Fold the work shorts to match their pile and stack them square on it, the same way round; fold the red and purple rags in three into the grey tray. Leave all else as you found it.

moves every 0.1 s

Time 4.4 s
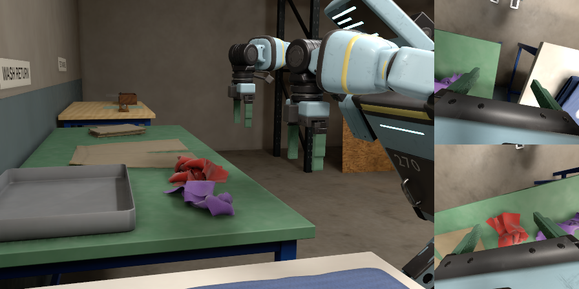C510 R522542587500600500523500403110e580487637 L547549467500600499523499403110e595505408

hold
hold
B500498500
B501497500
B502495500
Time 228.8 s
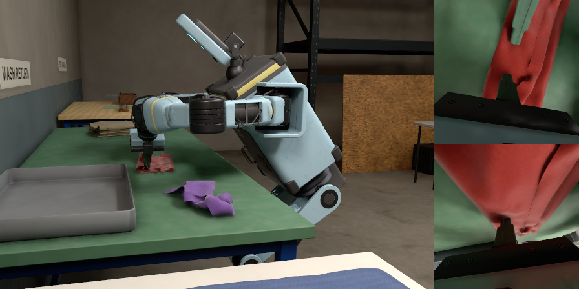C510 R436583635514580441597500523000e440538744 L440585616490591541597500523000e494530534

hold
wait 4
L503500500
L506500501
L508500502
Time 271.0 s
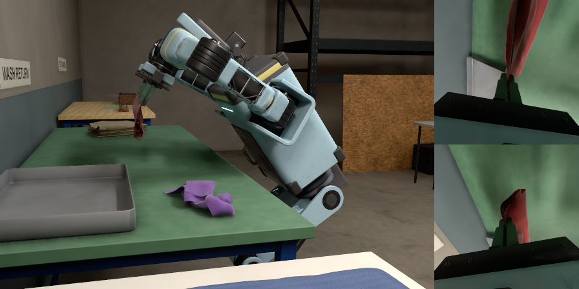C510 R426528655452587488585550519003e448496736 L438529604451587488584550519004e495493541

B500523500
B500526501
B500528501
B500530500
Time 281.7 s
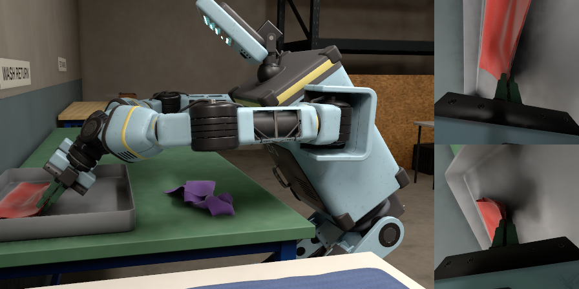C510 R386580539438576484574564519003e458531614 L398581489437576484574565519004e500528461

hold
hold
hold
R500499500500500499510 L500500500500500499500
R500499500500501499506 L500500500501500499506
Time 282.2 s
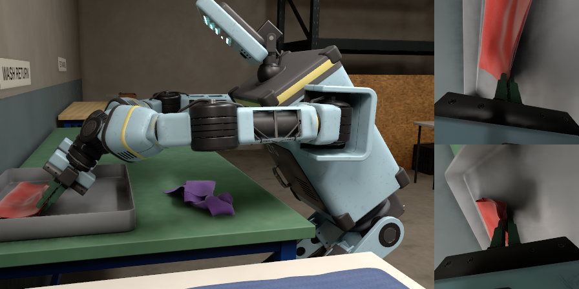C510 R386580539438577484575564519013e458531614 L398581489438577484575564519006e500528461

R501499500500501499500 L500500500501500499500
R501500499501500499504 L501500500500500499504
R501499500 L501500501500500498500
R501499500500500499509 L501499501501500498505
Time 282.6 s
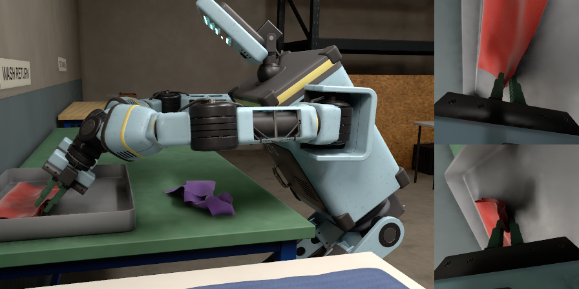C510 R386580539439578485575563519018e458530613 L399581489440578484576562519018e500528461

R502499500500500498500 L501499501
R502500500 L502499500500500499500
R504500501501500498500 L504500500500500498500
R505499502 L505500501501500498500
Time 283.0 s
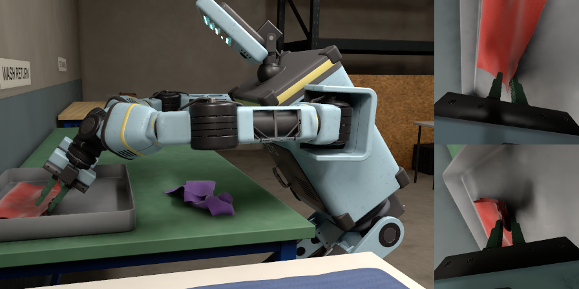C510 R388580539441580486577560519017e458530613 L400581489441580485577560520018e500528461

R506499502500500498500 L507500502501500498500
R508499502500500498503 L508499502500500498500
R509499502501500497500e500494504 L509499502500500498500
R510499502 L509499502501500498500
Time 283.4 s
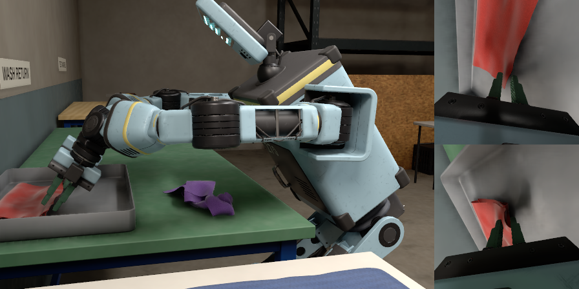C510 R391579540444582486579558520017e458529615 L404580490444581486579558520018e501527460

R510498502501500498500 L510497502501500498500
R510495502500500498500 L510495503500500498500
R509491502500500498500 L510492503500500498500
R509490502 L509490503
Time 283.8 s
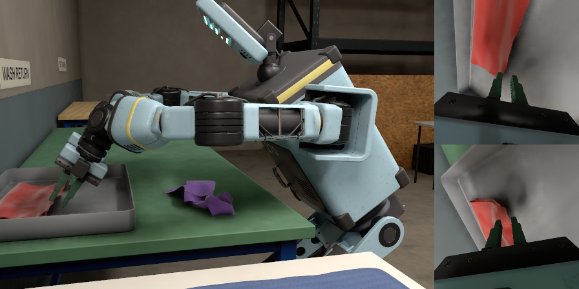C510 R395577541446583486580556520020e458527618 L408578491446583486580556521018e502525458

R508490502501500498500 L508489501501500498500
R507492502 L507492501
R503495501 L504496501
R501499500 L501499501
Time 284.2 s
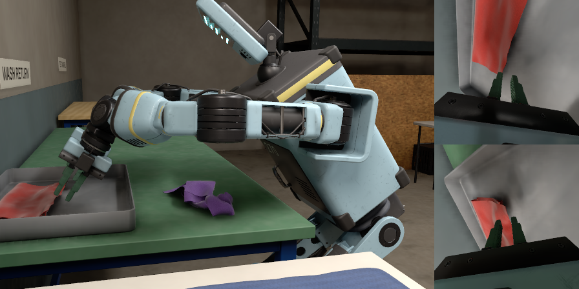C510 R397574541447584487581555520020e458524619 L410575491447584487581555521018e503523456

hold
hold
R497499500500500498494 L496499499500500498497
R493499501501500496489 L492498499501500496492
R490499501501500495500 L489498499501500495500
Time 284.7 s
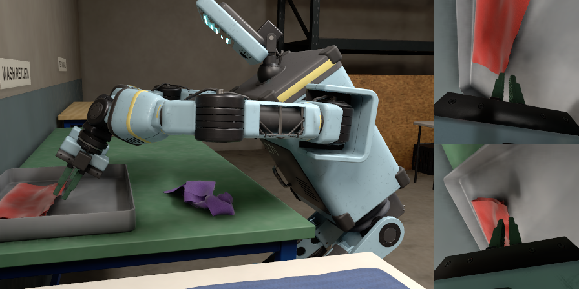C510 R396573542449585488583552521009e458525618 L408574491450585487583552521010e502523458

R489499500501500495500 L489499499501500495497
R489498501501500496500 L489499499501500495500
R490498501501500496491 L490499499501501496495
R491499501501500495500 L491499499501501496500
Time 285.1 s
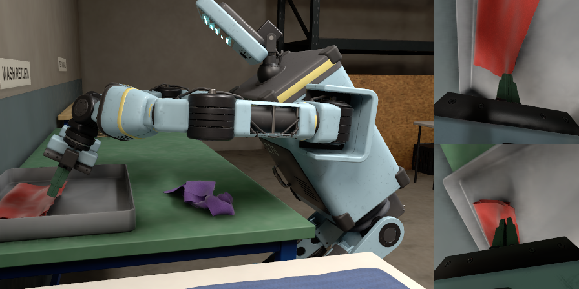C510 R391573542456589489586546521000e459525612 L404574491456589489586546522000e498523464

R493500500501500496500 L493500498501500496500
R495503499501500498500 L495503499501500497500
R497506499 L496505499
R497509499 L496508499
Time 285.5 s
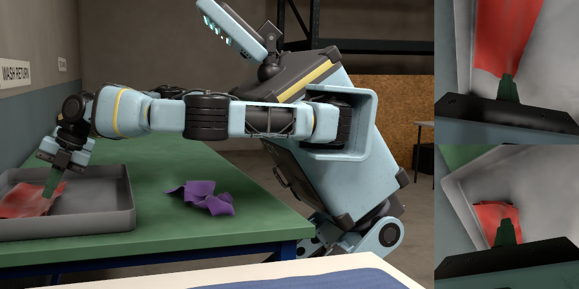C510 R389574542459591490588542522000e460526607 L401575490460591490588542522000e496524468

R497511499 L497511499
R498513499 L498514500
R498513500 L498514500
R498512500 L498512500
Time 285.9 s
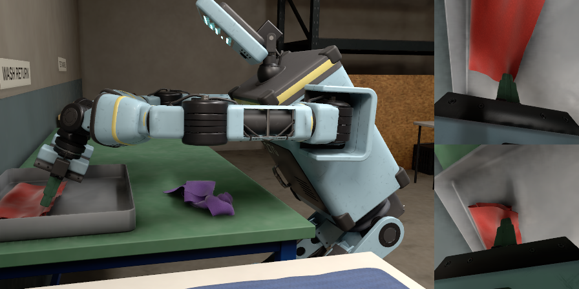C510 R388579541459591490588542522000e460529606 L400580490460591490588542522000e495527469

R499510500 L499509500
L500505499
L500502500
hold
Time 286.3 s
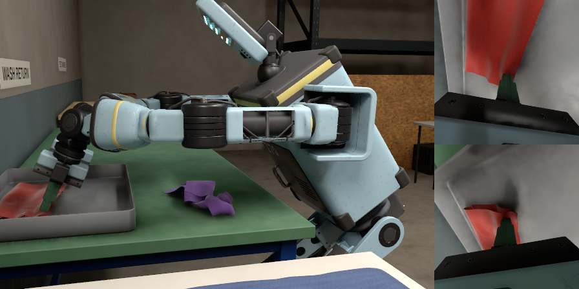C510 R388582541459591490588542522000e460531606 L400583490459591490588542522000e495528470

hold
R499501500 L500501500
R500502500 L500502500
R500503500 L500502500
R500503500 L500502500
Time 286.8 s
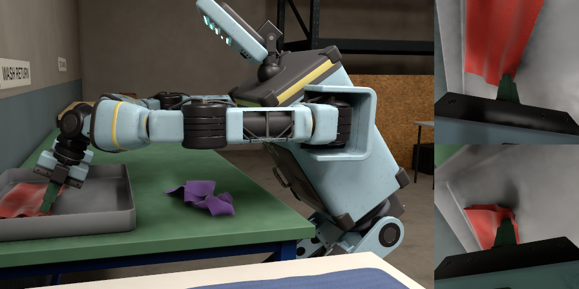C510 R388582541459591490588542522000e460531606 L400583490459591490588542522000e495529470

R500503500 L500502500
L500503500
L500503500
L500503500
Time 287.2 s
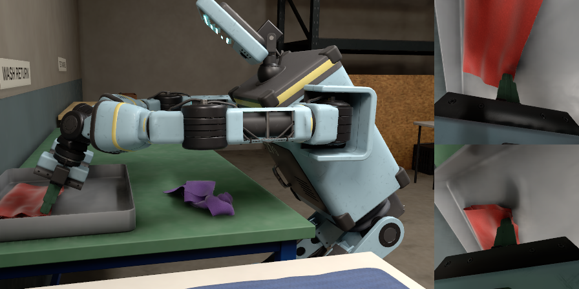C510 R388582541459591490588543522000e460531606 L400584490459591490588542522000e495529470

R500503500
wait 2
R502491501 L501491500
R503479501500499499500 L503478500
R505470502500497499500 L505469501
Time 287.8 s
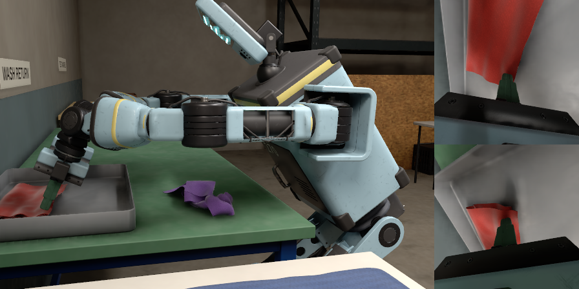C510 R388580542459591490588542522000e460529607 L400581490459591490588542522000e495527469

R507471502501494498510 L507469501500499501510
R509474502502489497507 L509471500500499501508
R511476502502486496506 L510473498500500501509
R514477503502484496500 L511474497
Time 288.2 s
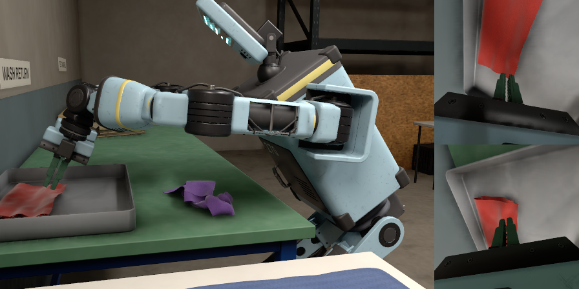C510 R392567543465593486585538536004e459523611 L404567490458590489587543523008e498521465

R516478504503483496506 L512475496500500500506
R517481505503483495500 L513476495500500501500
R518483504502484495503e499488509 L514478494499500501505
R517486504502484496500 L514481494
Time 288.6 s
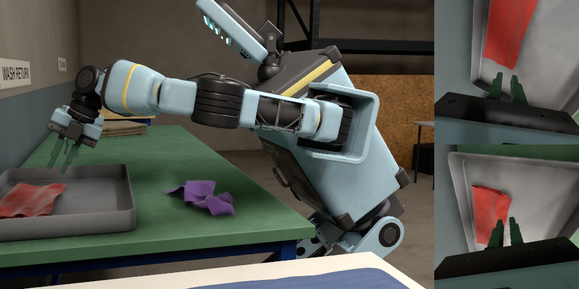C510 R400558544475595482576531557013e459519615 L409557488457590489587545522019e502515460

R517490504503484496500 L514483495500500500500
R516495504503484496500 L513486494501500501500
R516498503503484497504 L512488495502501501504
R516500503504484498500 L513490495502502500500
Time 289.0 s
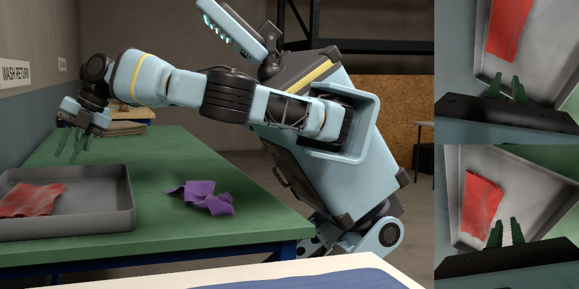C510 R406555546483597481563526573017e458518619 L415551486456589490586545522023e507513455

R516501503504484499500 L514489495502502500500
R516502503503485500500 L514490494503502500500
R517502503503485500500 L514490494503501500504
R517502503504484499500 L515491494503501500500
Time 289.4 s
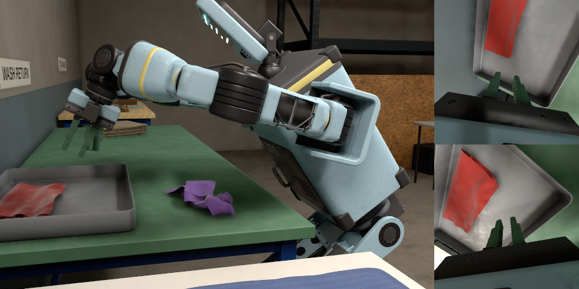C510 R414556547489598483542520589017e458518622 L421546483455589495587545522027e512512449

R517503503504484499504 L515491494503502500500
R518503503503485499500e499498505 L515491494503502500500
R518503503503485499500 L515492494503502500504
R517503502504484500500 L515492494503502500500
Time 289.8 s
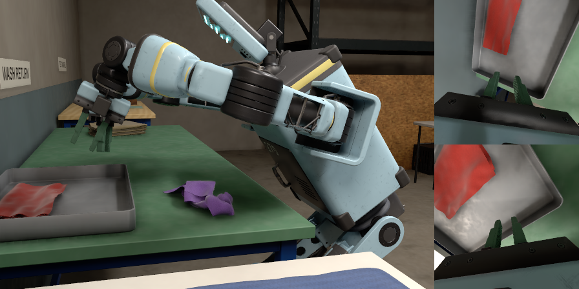C510 R421557549493599486520515597021e458518624 L428542481455589500587544521031e518511444

R517504502504484500503 L515493494503502500500
R517504502504484499500 L514493494503501500500
R516503502503485499500 L514493494503501500504
R515504501503485499500 L513494495503502500500
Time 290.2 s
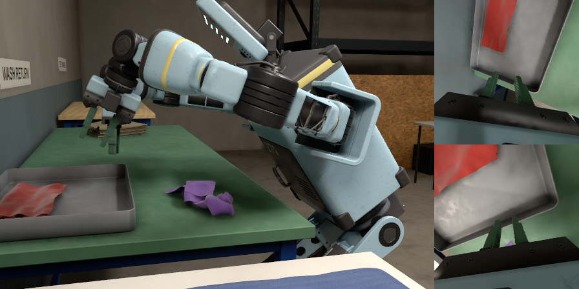C510 R429559549496599490497510599024e458519625 L434539478455589505588543522035e523512439

R514504501504484499503 L512495495503502500500
R513504501504484500500 L511496495503502500500
R512503501503484500500 L511496495503502501503
R511503502503485499500e500496498 L510497496503502501500
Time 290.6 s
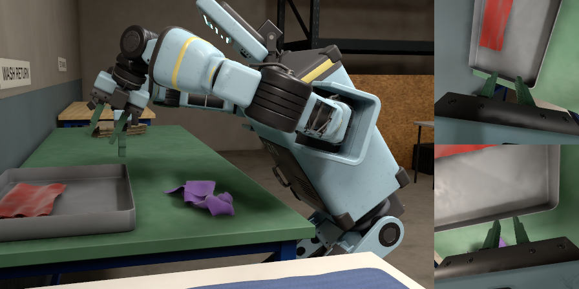C510 R434560550498600494476505597027e457520625 L438537476455589509588543521038e529513436

R510503501504485499500e501497497 L508498497503501500500e510499495
R508503500504484500500 L507498497503501500500
R506502500503485500503 L506499497503502500500
R503502501502491500500
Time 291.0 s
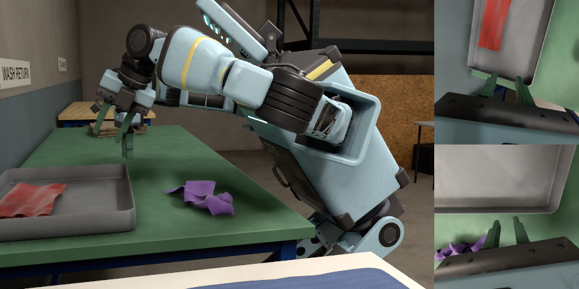C510 R438561550500600500452500588031e458519624 L442536475454588515588542521038e533513434

L500500500501500500503
R500500500
L500500500
hold
hold
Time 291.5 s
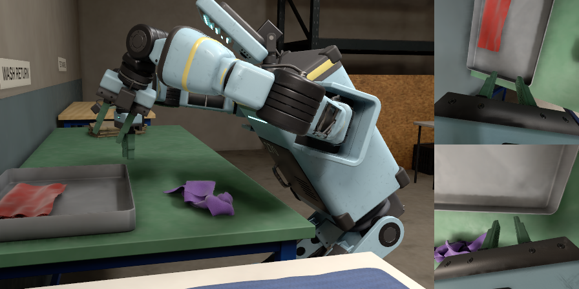C510 R438561550500600501450499586030e458519623 L442536475454587516588542521041e533514433

hold
B496502500
B486508500
B473516499
B462523498
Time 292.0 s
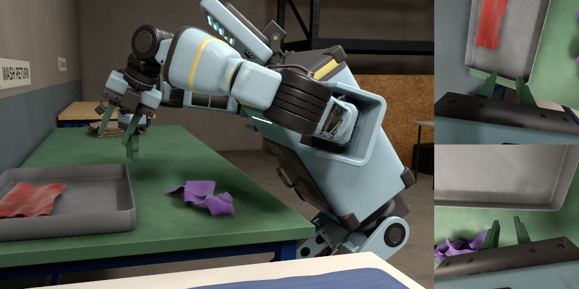C510 R441562549500600500450500586030e464519622 L445537474455588516588542521041e539514432

B456526498
B457526499
B465521499
B478513499
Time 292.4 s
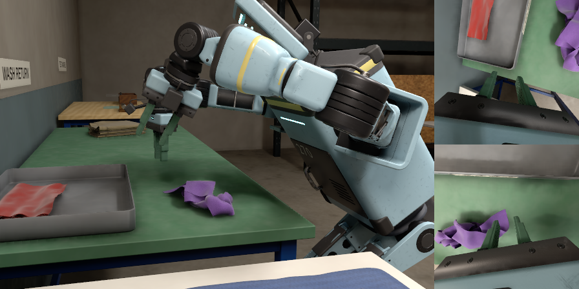C510 R462561543500600501450499587030e484519616 L466536468454587516588542521041e558514426

hold
hold
hold
hold
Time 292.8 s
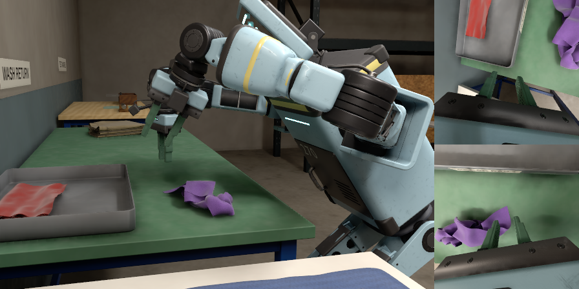C510 R465562543500600501450499587030e486519615 L469537467454588516588542521041e560514425

hold
hold
hold
R502509500
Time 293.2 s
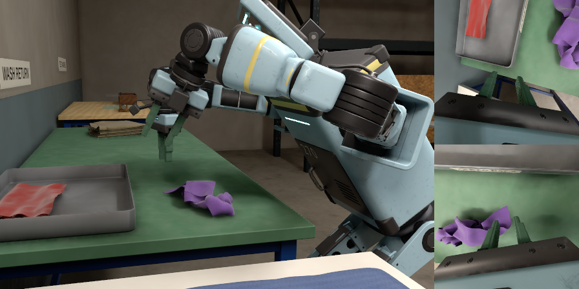C510 R466561542500600501450499587030e486519615 L469536467454588516588542521041e560514425

R506518500
R507524500500499500500
R506525500
R505525500499499499500
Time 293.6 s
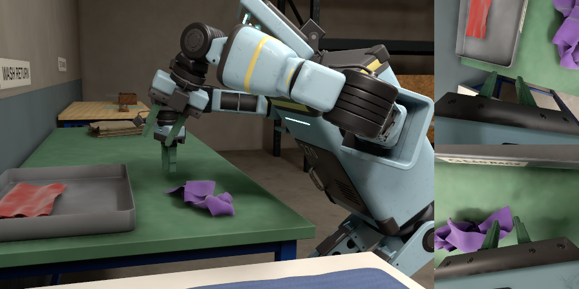C510 R468569542500600501450499586030e485524617 L469536467454588516588542521041e560514425

R504522500
R502519500
R501516499
R500514499e500504500
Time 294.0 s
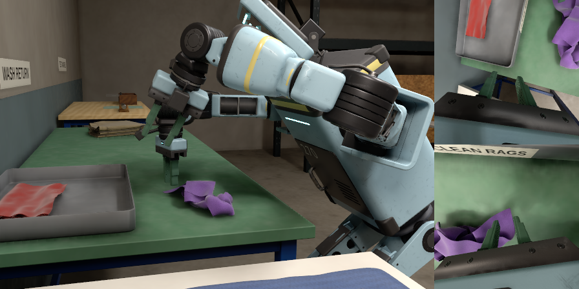C510 R469578542501600500449500586030e485529618 L469536467454588516588542521041e560514425

R500513500
R500510501
R500507500
R500504500
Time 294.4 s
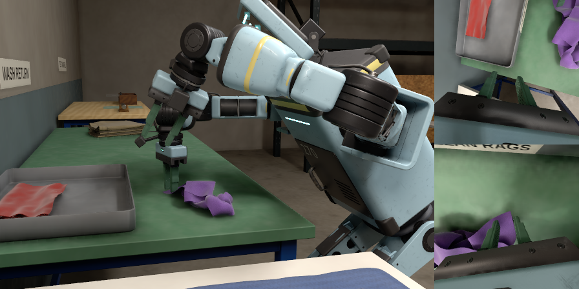C510 R469583542501600500449501586030e485531618 L469536467454588516588542521041e560514425

hold
R500500500500500500497
R500500500500500500509
hold
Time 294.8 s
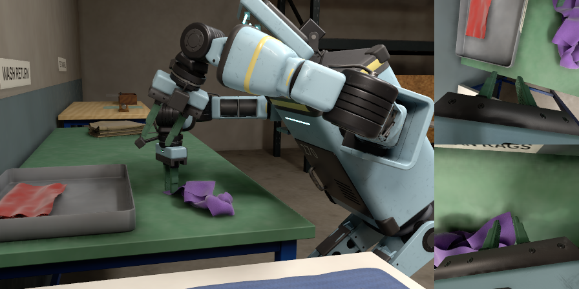C510 R469584542501600500449501586029e485531618 L469537467454588516588542521041e560514425

hold
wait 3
R500501500
R500503500
R500503500
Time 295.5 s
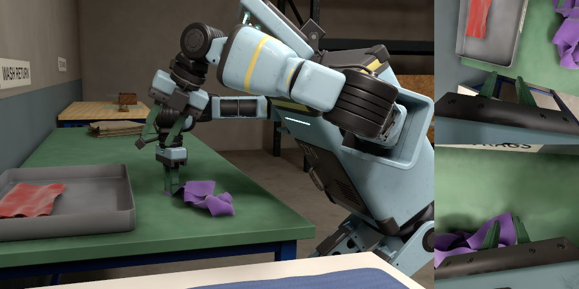C510 R469585542501600500449501586029e485532618 L469537467454588516588542521041e560514425

R500503500
R500503500
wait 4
R500503500501500500495
R501503498
R502503497500500500489
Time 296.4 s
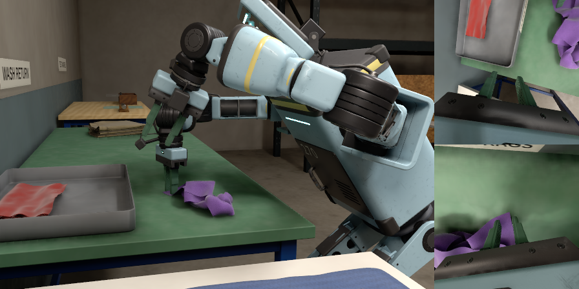C510 R469585542501600500449500586024e485532617 L470536467454588516588542521041e560514425

R502503497
R502503498500500500494
R502503497
R502503498501500500496
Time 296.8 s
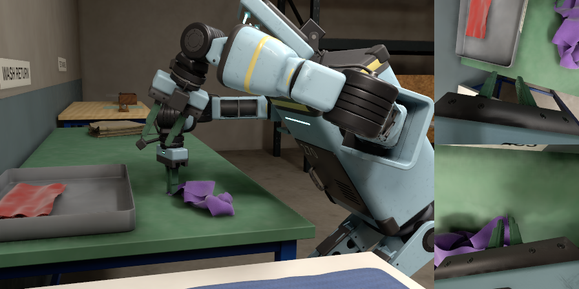C510 R470585541500600499449501586012e485532616 L470536467454588516588542521041e560514425

R502503497
R502503497
R502503497500500500495
hold
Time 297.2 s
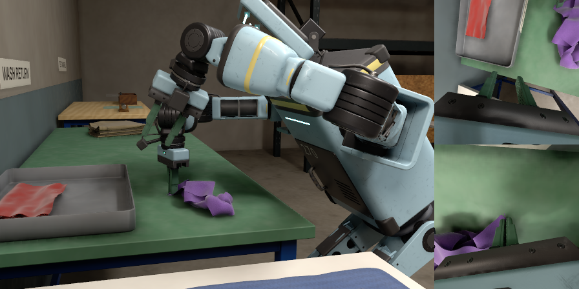C510 R471585539500600500449500586002e485532615 L470536467454588516588542521041e560514425

R501503499
hold
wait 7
R500491501500503499500
R499479501500505499500
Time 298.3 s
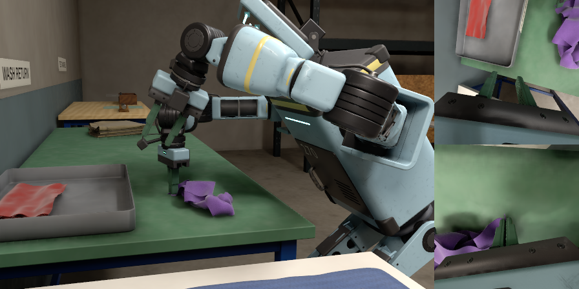C510 R471584539500600500450500587002e485531615 L469537467454588516588542521041e560514425

R498470502500507500500
R498467503500507500500
R498468503500509500500
R498470503499511500500
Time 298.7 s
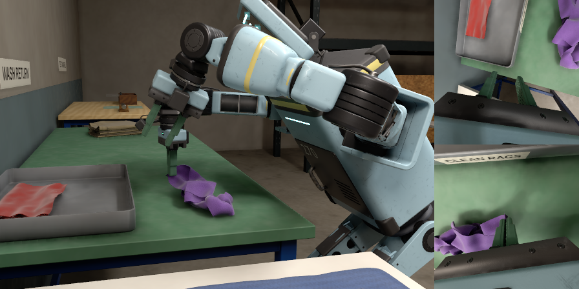C510 R470570541500600500460501592002e485525616 L469536467454588516588542521041e560514425

R499473502498513500500e501485504
R499474503497514500500e501486506
R499476503496515500500e501488508
R499477502496515499500e501490507
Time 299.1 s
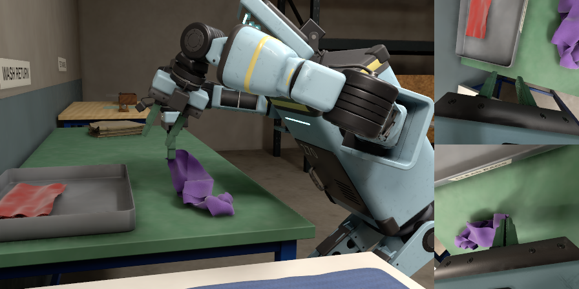C510 R470560542500600496477504597002e486519618 L469536467454588516588542521041e560514425

R499477502496515500500e502488508
R498477502496516500500
R499477502496516500500
R499480502496515500500
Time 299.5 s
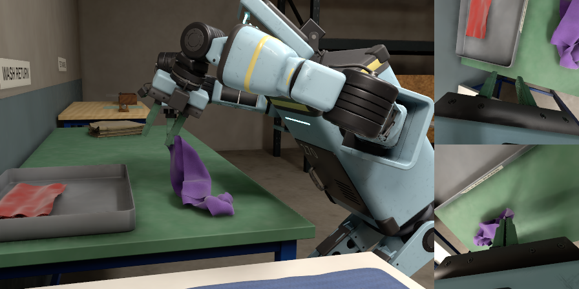C510 R469549543498599490503511599002e486515621 L470536467454588516588542521041e560514425

R499478502496515500500
R499478503496515500500
R499478503497515500500
R499479503497515500500
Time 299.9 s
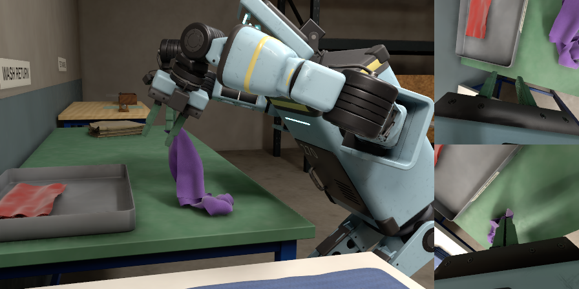C510 R469540544495599485525516595002e487511623 L469536467454588516588542521041e560514425

R499478503496515500500
R498477503496515500500e504486505
R498478503495514502500
R498478503494514505500
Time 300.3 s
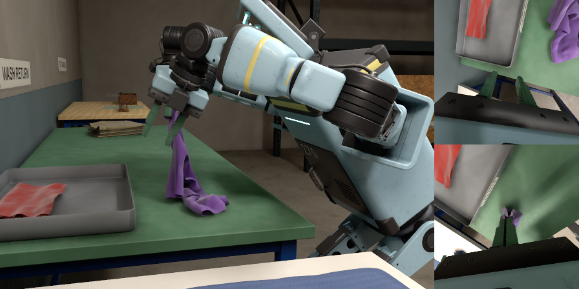C510 R468530545490597480545522586002e489505626 L469536467454587516588542521041e560513425

R497478504494513506500
R497477504494513506500
R497478504494513506500
R496478504494513507500
